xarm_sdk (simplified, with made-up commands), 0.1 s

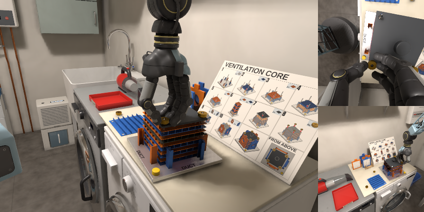R 492 -198 178, 0 0 -100, 95 -32 0, 21, tips 0 -20 175, 30 14 176, 0 24 178, -30 14 176. Base. Camera 92 -519 402, 71 60 -36, 65 -76 3
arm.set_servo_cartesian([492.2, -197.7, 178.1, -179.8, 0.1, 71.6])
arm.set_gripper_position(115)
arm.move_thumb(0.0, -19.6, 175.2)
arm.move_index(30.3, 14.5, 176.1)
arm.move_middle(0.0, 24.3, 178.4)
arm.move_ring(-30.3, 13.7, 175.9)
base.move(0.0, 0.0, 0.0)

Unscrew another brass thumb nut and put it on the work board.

arm.set_servo_cartesian([492.6, -199.9, 178.0, -179.8, 0.1, 93.6])
arm.set_gripper_position(33)
arm.move_thumb(0.0, -10.9, 171.3)
arm.move_index(30.3, 13.5, 176.1)
arm.move_middle(0.0, 11.4, 174.4)
arm.move_ring(-30.3, 12.7, 175.9)
base.move(0.2, -0.1, 0.0)
